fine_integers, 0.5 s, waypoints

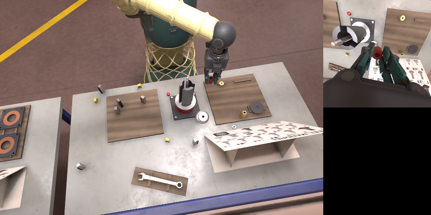R 726 81 283, 1 0 -100, 18 98 0, 23. Base. Camera 1200 -154 993, -46 1 -89, 13 99 -6
72633,8145,28339,2766,31167,32,2345,0,0,0

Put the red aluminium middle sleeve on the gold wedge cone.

71066,-478,33228,2771,31205,-53,2017,-15,1,0
